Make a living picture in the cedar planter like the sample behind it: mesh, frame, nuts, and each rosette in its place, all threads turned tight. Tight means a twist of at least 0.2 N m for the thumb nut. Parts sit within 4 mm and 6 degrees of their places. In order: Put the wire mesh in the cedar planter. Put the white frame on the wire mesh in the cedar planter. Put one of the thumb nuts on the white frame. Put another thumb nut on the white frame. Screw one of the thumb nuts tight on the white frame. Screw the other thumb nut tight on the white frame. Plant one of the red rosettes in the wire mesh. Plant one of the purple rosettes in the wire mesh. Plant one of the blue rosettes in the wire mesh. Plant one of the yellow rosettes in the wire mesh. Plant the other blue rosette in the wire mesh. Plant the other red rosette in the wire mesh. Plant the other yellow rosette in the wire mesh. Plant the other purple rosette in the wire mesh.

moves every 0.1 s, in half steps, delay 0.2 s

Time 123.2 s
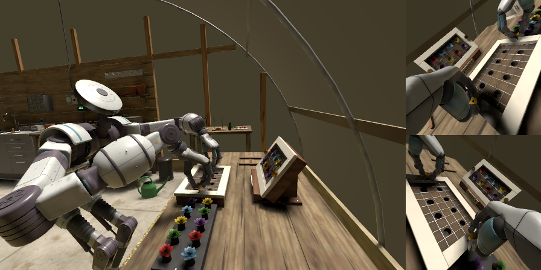C510 R490589443500600500596500528016t521540653i533576654m509577653e380568367 L507594523500600500425500566014t521460652i534425654m508426654e448547648

hold
R500502500
R500504500
R499506498
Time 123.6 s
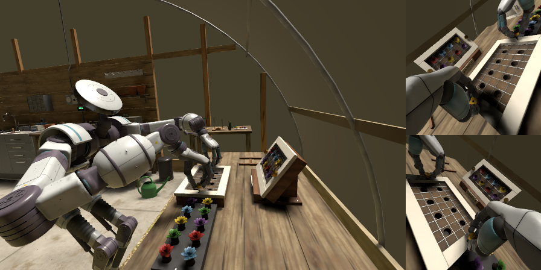C510 R490589443500600500596500528016t521540653i534576654m510577654e380569367 L507594523501600500425500566014t521460652i534425654m508426654e448547648

R497506499
R498506501
R500508500
R500510500
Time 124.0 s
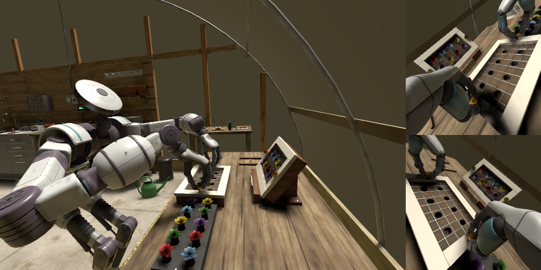C510 R489590443500600500596500528016t521540653i534576654m510577654e379569367 L507594523500600500425500566014t521460652i534425654m508426654e448547648

R500510500
R500510500
R500510500
R500510500
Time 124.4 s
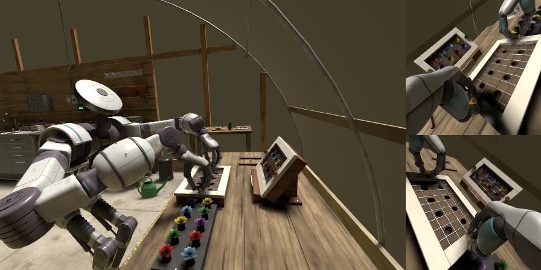C510 R489592443500600500596500528016t521540653i534576654m510577654e379570367 L507594523500600500425500566014t522460652i534425654m508426654e448547648

R500510500
R500500500 L500500500500500500500
hold
hold
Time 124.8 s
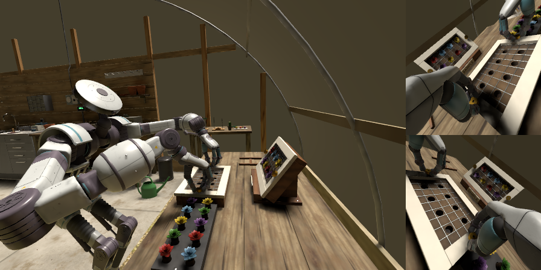C510 R489593443500600500596500528016t521540653i534576654m510577654e379570367 L507594523501600500425500566014t522460652i534425654m508426654e448547648

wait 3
Lt502480494i497512496m500509496
Lt501491498i499506499m500504499
Lt500501500i501500500m499500500
Li500499500m500499500
hold
Lt500500499i499499500m501499500
Rt504528490 Lt500501500i500498500m500498500
Lt500505500i500494500m500493500
Lt500507501i500493500m500491500
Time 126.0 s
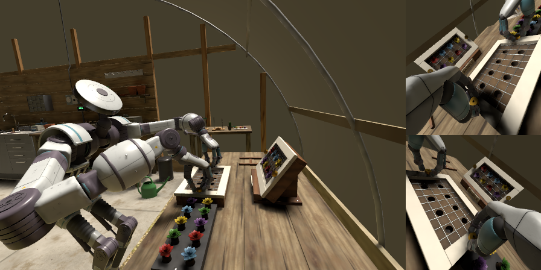C510 R489593443500600500596500528016t521540653i534576654m510577654e379570367 L507594523501600500425500566019t521462652i534422654m508423654e448547648

Lt500505501i499495500m501493500
Lt500502500i499499500m501498500
L502502499
L504506498t500499500
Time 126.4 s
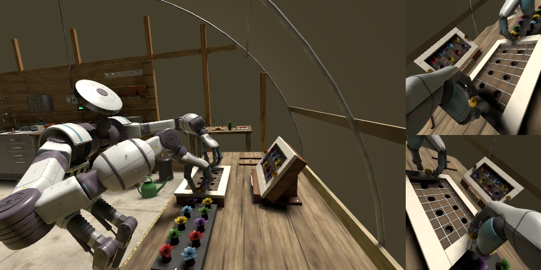C510 R489593443500600500596500528016t522540653i534576654m510577654e379570367 L507594523500600500425500566032t521468653i534416654m509415654e448547648

L504510498
L501510497
R500500500 L500500500
hold
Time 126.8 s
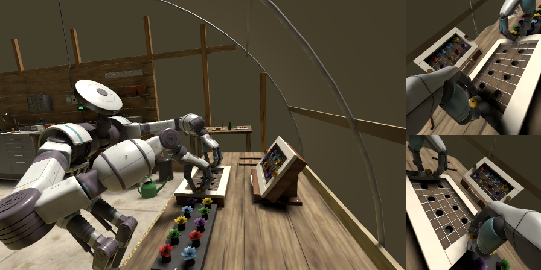C510 R489593443500600500596500528016t522540653i534576654m510577654e379570367 L507595522500600500425500566031t521468653i534417654m509416654e448548648

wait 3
Lt501501500
Rt502518494i499492497m499490496
Rt500504499i500498499m500498499
Rt500499500i500501500m500501500
hold
Ri499501500 Lt500500501
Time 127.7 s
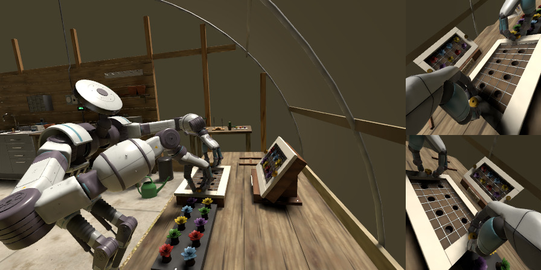C510 R489593443500600500596500528020t521538653i534577654m510579654e379570367 L507595522500600500425500566031t522468653i534417654m509416654e448548648

Rt500499500m500501500
Rt500497500i500504500m500504500
Rt500494500i500506500m500505500
hold
Rt500497500i500502500
R500502500
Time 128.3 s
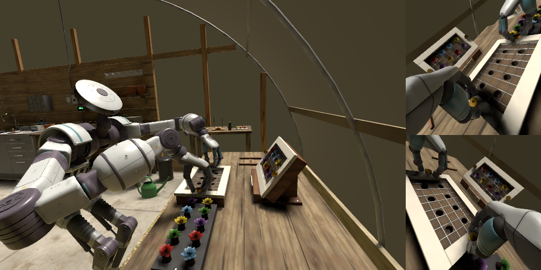C510 R489593443500600500596500528030t521533653i533583654m510584654e379570367 L507594522500600500425500566031t522467654i534417654m509416654e448548648

R503506501
R504508503
R503508501 Lt500501499
R502506499
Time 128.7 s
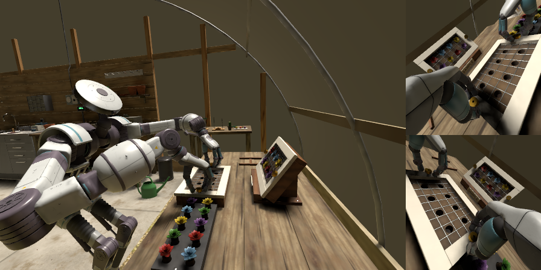C510 R489594444500600500596500528031t521532653i534584654m510584654e379571367 L507594522500600500425500566031t522467654i534417654m509416654e448548648

R500500500 L500500500
Ri500500501
hold
Rt500501500
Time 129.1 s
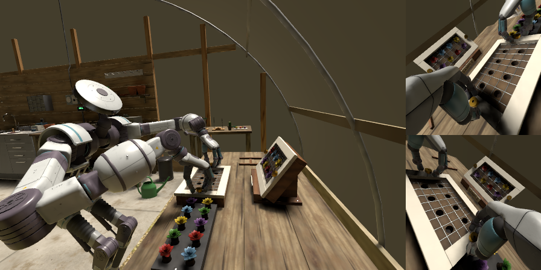C510 R490594444500600500596501528032t521532653i534584654m510584654e379571367 L507594522500600500425500566031t522468653i534417654m509416654e448548648

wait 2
R499496498i500499499m499500500 L498496501t500501500i500499500
R499492498500492500500t500504499i500497499m499498499 L496492502499492503500t500495500i500502500m500502500
R499492498500462500500t501509498i500495499m499496499e495486496 L496494502499462503500t500500501i500501500m500501500e511534486
R500498500500432500500t500499501i500501501m500501501e501488497 L498498501500432500500t500497500m500501500e524550463
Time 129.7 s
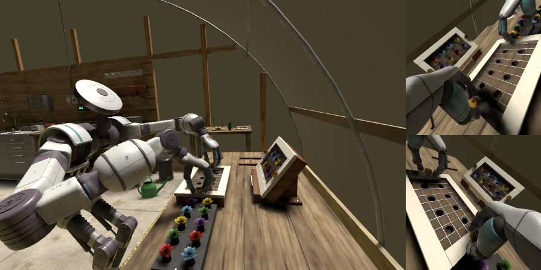C510 R489593444500600500596500529030t521533653i534583654m509584654e379571367 L507594523500600500424500565032t521469653i534416654m509416654e448547648

R503500496500416500500t500498501i500502501m500501501 L501504497502416499500t500501500
R504502498503412501500t500495501i500501500 L503500496502412499500
R502500499503410501500t500502500i500496500m500497500 L501500497503410501500t500497500i500503500m500503500
R502502499501406502500t500505500i500495500m500495500 L501500497503406501500t500496500i500504500m500504500e548494413
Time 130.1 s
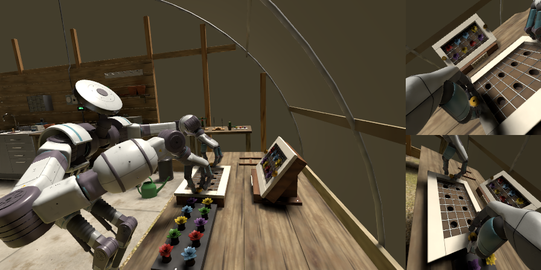C510 R489593443500600499571500571028t521534653i534582655m509583654e382570368 L507593523499600499402500522028t522466653i534418654m509417654e454554639

R503500501501428502500t500505500i500496500 L501500497502428499500t500496500i500504500m500504500
R501500502501466502500t500501500i500499500m500499500 L501500497504466498500t500499500i500501500m500501500
R498500501499516503500t501511497i499494498m500496498 L498500501504516500500t501492498i499504499m500503499
R496498502498564501500t502521493i498489496m500491496 L497498504502562499500t502480494i499509497m499508497e472494555
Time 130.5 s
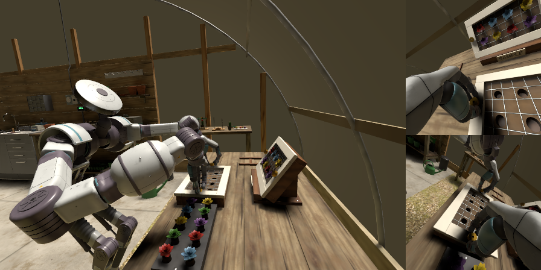C510 R490593443501600501523499597021t522537653i534578655m509579654e391572374 L507593522500600499406499467022t521464653i534421654m509421654e461554626

R496498502500588500500t503525491i498487495m500489495 L498498505500588500500t503470489i498514495m499513494
R497496504499592498500t504523492i498487496m499492497 L498496505499592498500
R499498503499588498500i498486496m499491497 L502496504497590499500t500475491i498513496m500512495e455492575
R499496503501586497500 L502496504497586499500t499477492i498512496
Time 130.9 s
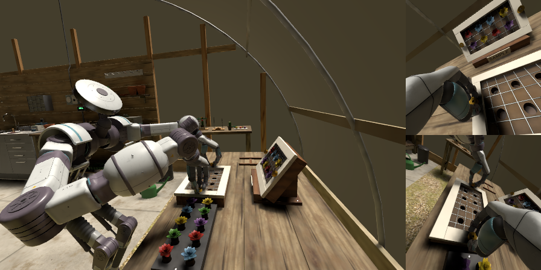C510 R489593443499600500563501577016t520540652i534577654m509576653e381570368 L507594522499600501401499511015t524459652i533424654m509423653e454554639

R499496503501582497500t504522493i498488496m500494497 L504496503497582499500t499478492m500510496
R500498504499580498500t504519494i498489496m500495497 L504496503496582500500t499481494i498510497m499509497e481504525
R500498504499580498500t504516495i498490497m500496498 L504496503496580502500t498483494i499509497m499508497
R500496504499580498500t504515496i499491498m500496499 L504496503498578501500t498485495i499508498m500507497
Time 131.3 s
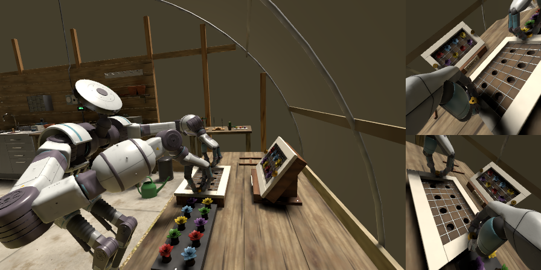C510 R489593443499600500596501527016t520540652i534577654m508575653e379569367 L507594523500600502426499567015t524459652i534424654m509423653e448553648

R500496504499578498500 L504496500497578499500t498487496i499507498
R502496504498580501500t504514496 L504494500497582499500t497488496m500506497e519536468
R503498505498582501500t504513496i498492497m500496498 L504494500498584501500i499506498m500506498e529564447
R503498505498572501500t502507498i499495498m500498499 L504496500498570501500t498493498i499503499m500504499e530570440
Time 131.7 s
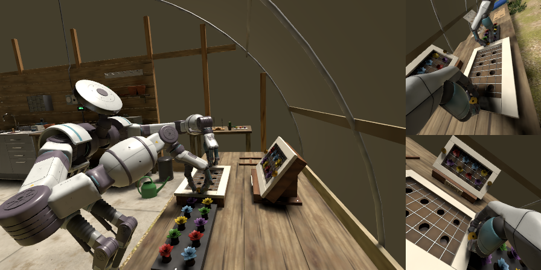C510 R489593443500600501595500469016t520540653i534577655m508576653e388570372 L507594523500600501474499597015t523459653i534424654m509423654e450558645

R500496504496540500500t500501500i500499500m500499500 L502496499498538501500t501499500i500501500m500501500
R499496503496498500500t501500500i500501500m500501500 L500494500500498500500t501500500i500499500m500500499
R498496501498454501500t501500500 L498496501501456502500t501500500m500499500
R498498501501426502500t501500500i500501500m500501500e439492459 L498498501501426502500t500500499i500499500m500499500
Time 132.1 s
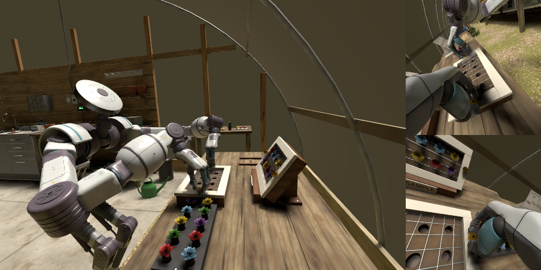C510 R490593444500600500576500435018t519538653i534577655m508577654e396571377 L508594523500600500513500599017t523461653i534423654m509423654e453567638

R499498498500416500500t500499500i500502500m500501500 L497498499500416500500t500501500i500499500m500499500
R499500498502414499500t500496500i500504500m500504500e435484461 L497498499499416498500t500503500i500497500m500497500
R499502498502416499500i500504500m500504500 L499500498499416498500t500503500i499497500m500497499e489502514
R501500497503416501500 L499500498500416500500
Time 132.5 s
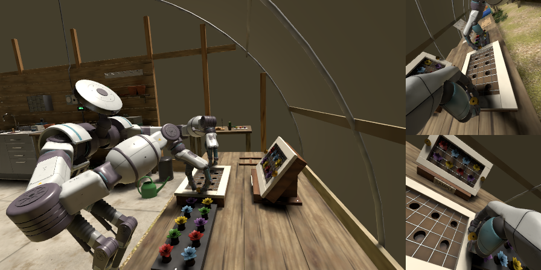C510 R489593444500600499598500482021t520537653i534579655m508579654e384568369 L507593523499600501462499593021t523462653i535421654m509420654e449564646

R503500496503414501500i500502500 L499502498500414500500
R503502496504412500500 L499502498500414500500t499501500m500500501
R501500497504412500500t501499500e509506504 L498500496501414497500
R502498499503414501500t501500501i500499500m501501501 L501500497502412499500m500499501e538492442
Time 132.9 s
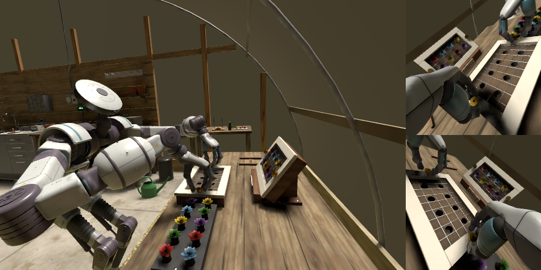C510 R489593444500600499590501543028t520534653i534583655m508582654e379568366 L507593523499600500415499553026t523465653i534418654m509418653e451565643

R503500501501410502500t501504501i500495500m501497501 L501502497502410499500t499497500i500504500m500502500
R502500499501404502500t500505500m501496500e568538546 L501500497503406501500t499497501m500505500
R503502501503424501500t500505500i499495500m500495500 L501502497504424500500i500504500
R503502501501460502500t500505499i499498500m500498500 L499500498504462500500t500500501i500501500m500501500
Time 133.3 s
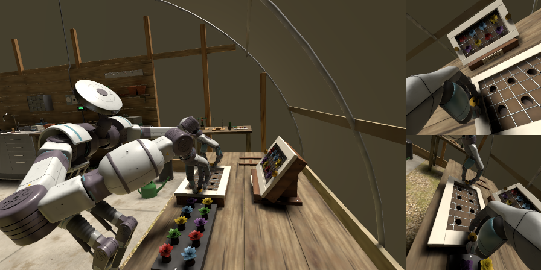C510 R489593443500600499546501589025t521536654i534580655m509581655e388572372 L507593522500600498400499491024t522464653i534420654m509418654e459564629

R500498500499510503500t501513496i499495498m499495498 L498500501504510498500t501494498i499503499m500501499
R496496502498558501500t502520494i499491497m499492496 L497498504502558499500t502485495i499507498m500505497e475492553
R496496502500586500500t501516495i499492497m499494497 L497498504500586500500t502481494i499509497m500508497
R497496504501590497500 L498496505500590500500t501481494i499509497m500508497e458496580
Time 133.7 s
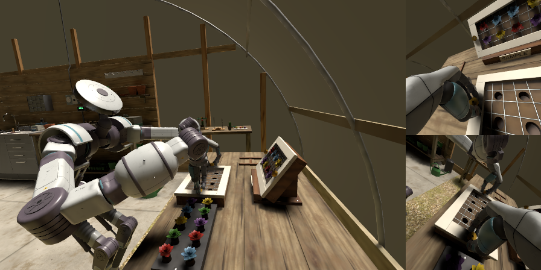C510 R490593443499600500533500594017t521540653i534578654m509577654e388573372 L507594522500600500403500476019t522462653i533422654m509422654e459564629

R498496505501588497500t503513496m500496499 L500496504497588499500t500481493i498510496m499509496e459492570
R499496503499586498500i499493498e472472481 L501496502497586499500t499480493i498512496m499511496e462486562
R499496503499586498500 L502496504497586499500t499481494i498511497m500510497
R500496504499586498500t504512497i499494499 L502496504498588501500
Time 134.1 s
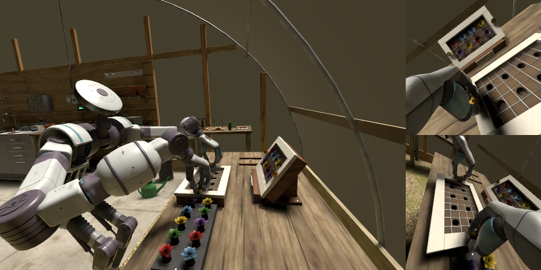C510 R489593443499600500583501556016t519540653i534577654m508576653e379570367 L507594522500600501408499540015t524459652i533424654m508423653e451563643

R500496504501586497500m500497499 L502496504496586502500t499482494e489504514
R500496504499584498500t504511497 L503496501496584502500t498485495i499509498m500508497
R500496504497584499500t504509498i499496499m500498500e558496531 L503496501498584501500t498488496i499506498m500506497
R503496505498586501500t504507499i499497499m500499500 L503496501498586501500t497490497i499505498m500505498
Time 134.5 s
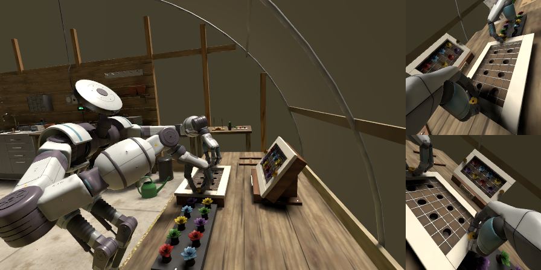C510 R489593443500600501600500496016t520540653i534577654m508576654e383569368 L507594523500600501449499586015t523459653i534424654m509423654e449563646

R502496504498586501500t504506499 L503496501498586501500t497492498i499504499m500504499e529544443
R502496504497564499500t503505499i499498499m500500499 L503496501498566501500t497493498m500504498e525548444
R502496504496530500500t503503499i499498499 L502498499498532501500t499493498
Ri499499500m501501500 Lt499494498i499504499m500504498
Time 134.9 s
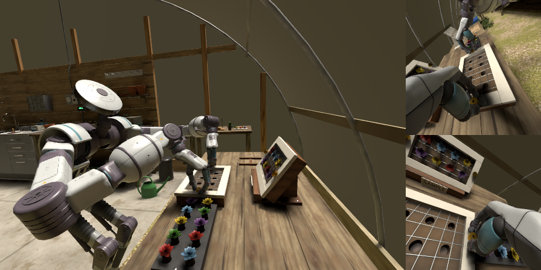C510 R489593444500600501580501440017t521540653i534577655m508577654e396570376 L507594523500600500507500600016t521460653i534424654m509423654e453571637

Rt502504499m501499500
Rt501507498i499496499m500497499
R500500500500500500500 L500496500t499493498
Rt501506499 Lt499492498i499505498m500505498
